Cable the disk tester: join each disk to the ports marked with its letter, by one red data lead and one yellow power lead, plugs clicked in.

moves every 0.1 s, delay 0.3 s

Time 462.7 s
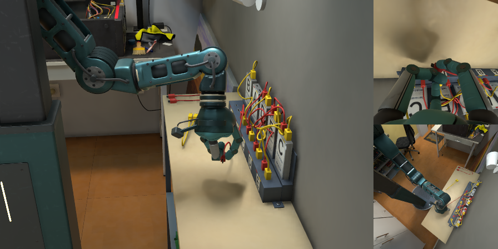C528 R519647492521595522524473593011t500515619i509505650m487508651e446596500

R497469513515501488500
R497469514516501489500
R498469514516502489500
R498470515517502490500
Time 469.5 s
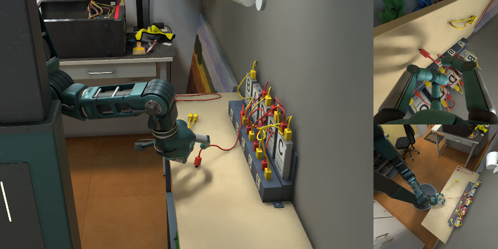C528 R503650506547560565535420549023t500517618i519511653m482511652e420607497

R501493501487493500500
R501491501484491501500
R501489502482490501500
R500489503482490501500
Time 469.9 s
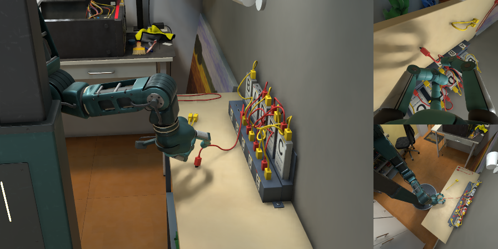C528 R503650506544565561533424557023t500516618i519511653m482511652e420607497

R498492505483490501500
R496496507483491500500
R496499508482491500500
R496501508482490501500
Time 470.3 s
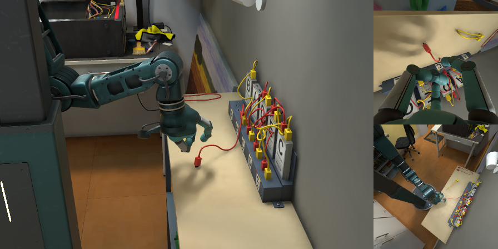C528 R503646506535580548524442578023t500517618i519511653m482511652e424606500

R497502507483490501500
R496503507483490501500
R496504507483490500500
R497504508483491500500
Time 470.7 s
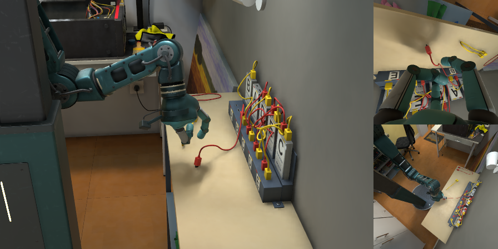C528 R501645509528591531513465593023t500516618i519511653m482511652e424606504

R497504508482491501500
R497504508482490501500
R497505507483490500500
R497506507483491500500
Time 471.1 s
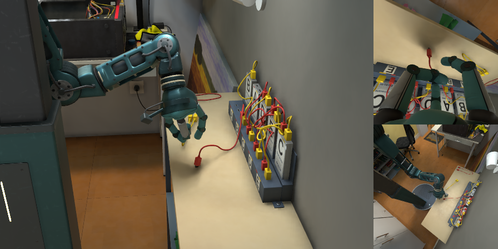C528 R500647511525596511499489599023t500516618i519511653m482511652e423606508

R497507507483491501500
R498507507483490501500
R498507506483490500500
R498508506482490500500
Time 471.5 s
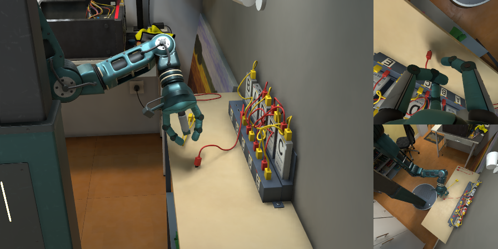C528 R499649514523597489485515598023t500517618i519511653m482511652e422606512

R499508505482490500500
R500508504483491501500
R502509502483491501500
R503509501483490500500
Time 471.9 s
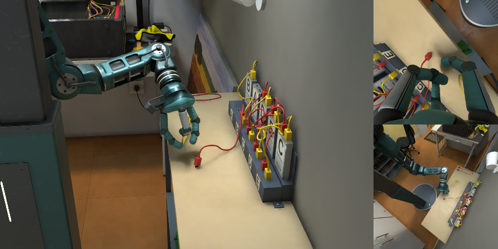C528 R498653516525591468471539587023t500516618i519511653m482511652e421606516

R503508500483490500500
R503507499483490501500
R504506499483490501500
R503506498483491500500
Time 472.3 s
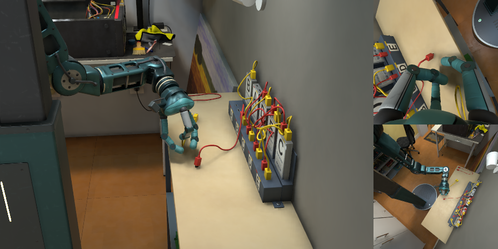C528 R499656516530581449460559570023t500517618i519511653m482511652e422605520

R503505499483491500500
R502504500483491501500
R501503500488493501500
R501502500493495500500
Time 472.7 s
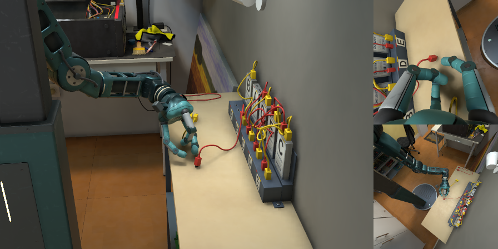C528 R501658515537566435451573547023t500516618i519511653m482511652e424604523

hold
R500500499499499500500
hold
hold
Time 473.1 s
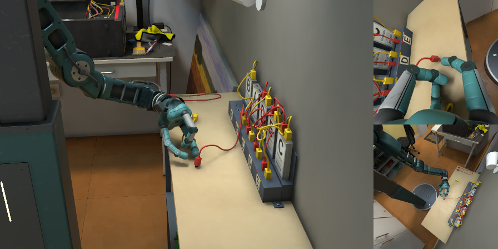C528 R501659515543556429447579531023t500517618i519511653m482511652e426602526

R504500495499499500500
R507500490
R507500489499499500500
R506500492500499500500
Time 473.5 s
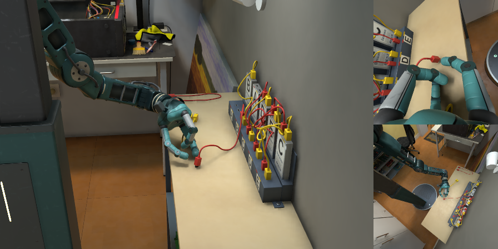C528 R502659514543556429446579529023t500516618i519511653m482511652e426602526

R505500495
R504499497
hold
R500500499
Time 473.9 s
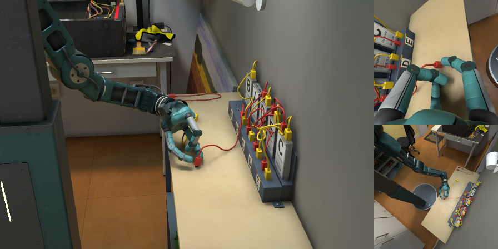C528 R504659511544555429446579528023t500516618i519511653m482511652e426603524

hold
hold
Ri492495500m509495501
Ri478487487m521488488
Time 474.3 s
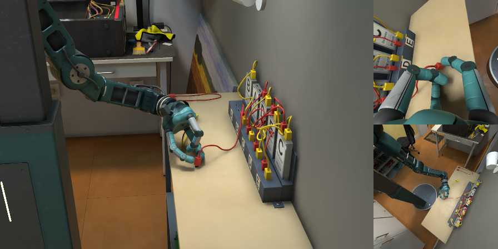C528 R505659510544555429446579528023t500517618i519511653m482511652e426603524

Ri478487486m522487486
Ri478487485m522487485
Ri479488485m521488485
hold
hold
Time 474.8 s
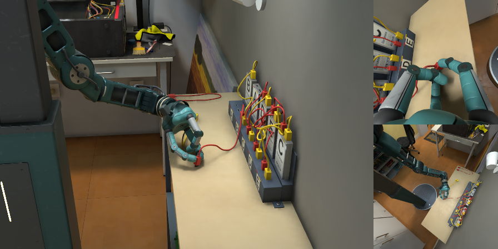C528 R505659510544555429446579528013t500516618i512507651m488507651e426603523

Rm521488485
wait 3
R501494502
R502488505501498500500
R506480513502494500500
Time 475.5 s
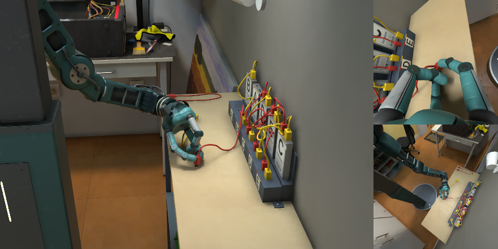C528 R505659510544555429446579528013t500516618i512507650m488507650e426603523

R509473521503490499500
R513470529503488498500
R515471534503487498500
R517473539503486498500
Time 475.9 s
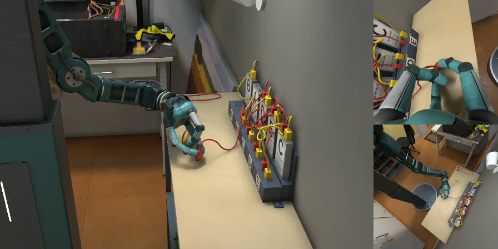C528 R506654512547556432445579527013t500517618i512507650m488507650e423604521

R518475540504486498500
R518476540504486499500
R518477540504487499500
R518478541504487498500
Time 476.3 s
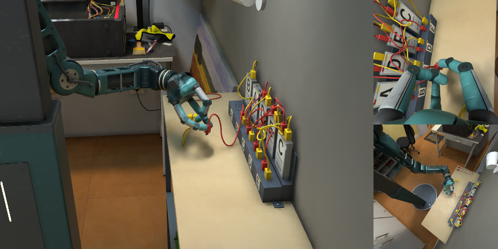C528 R513642527560558444442579520013t500516618i512507650m488507650e420605521

R519480542504486498500
R520481541504486498500
R521482541504486499500
R522482541504486499500
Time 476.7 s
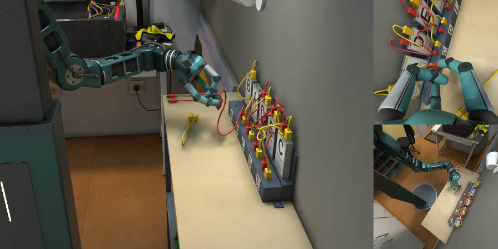C528 R521632544570559460441579513013t500517618i512507650m488507650e422604525

R523483540504486498500
R524486537504487498500
R525489533504486499500
R525493525504486499500
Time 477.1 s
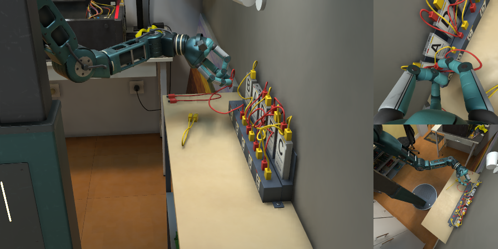C528 R531624562577559478440580505013t500516618i512507650m488507650e428600530

R523498515504487498500
R516502507503491499500
R509504501502495500500
R504503499
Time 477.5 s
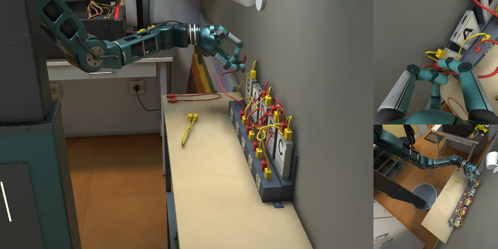C528 R541620577581558497441581498013t500517618i512507650m488507650e435596535

R501501499501499499500
hold
R500500500500500500500
R500500500
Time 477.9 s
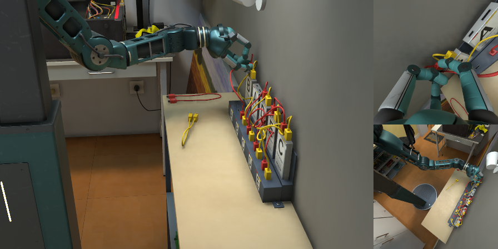C528 R546621578581558506442582495013t500516618i512507650m488507650e438595534

hold
hold
hold
R498501502493501499500
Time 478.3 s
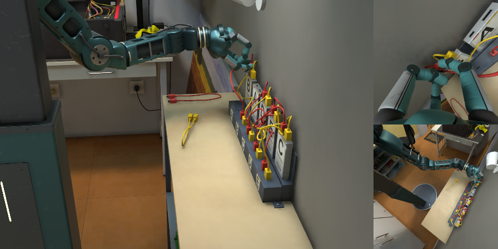C528 R547621578582557506443582495013t500517618i512507650m488507650e438595534

R497503504487501499500
R498503504489501499500
R501504502
R501503501502500500500
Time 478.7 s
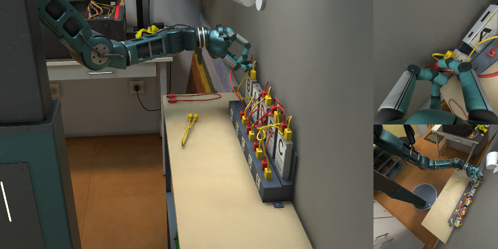C528 R546621579582557502443582490013t500516618i512507650m488507650e438594534

R501502501506500501500
R500503499510500502500
R500503498513500502500
R500504498
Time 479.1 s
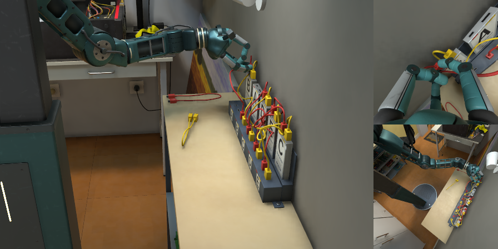C528 R546622580582557499444582487013t500517618i512507650m488507650e439593536

R501506499501499500500
R501508500
R502510501498500500500
R503511501
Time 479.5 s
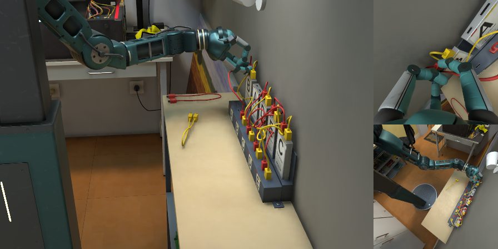C528 R546623579582558506442582498013t500516618i512507650m488507650e438594534

R503511501499500501500
R503512500
hold
R500510500
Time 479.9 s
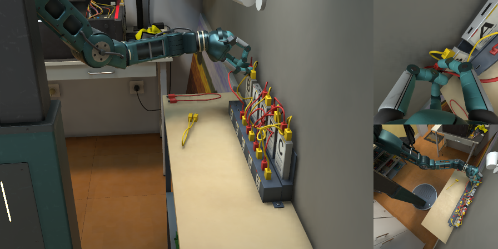C528 R546624579582557505443582496013t500517618i512507650m488507650e439593535

R498510500
hold
hold
R501510500
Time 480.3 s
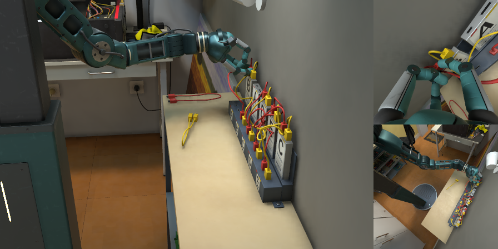C528 R546624579582557505444582496013t500516618i512507650m488507650e439593535

R503511501
R504511501
R503511500
R501511500
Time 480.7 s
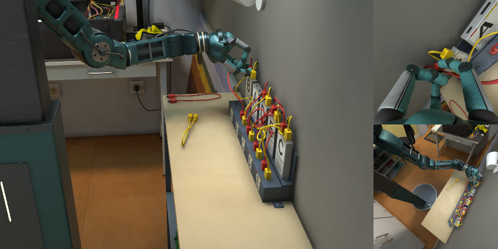C528 R546624579582557505444583496013t500517618i512507650m488507649e439593535

R499511500
R498511500
R499512500
R501512500
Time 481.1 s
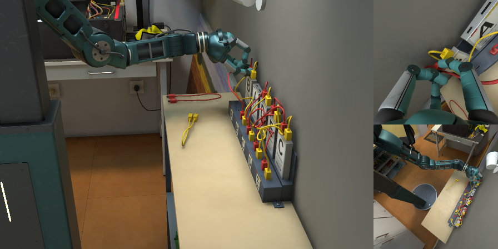C528 R546624579582556505444583496013t500516618i512507650m489507649e439593535

R503512501
hold
hold
R501512500
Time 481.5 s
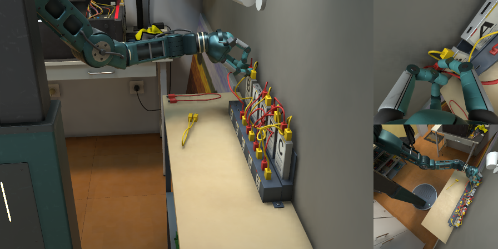C528 R546624579582556505444583496013t500517618i512507649m489507649e439593535

R500511500
R500509500
R500506500
R500503500
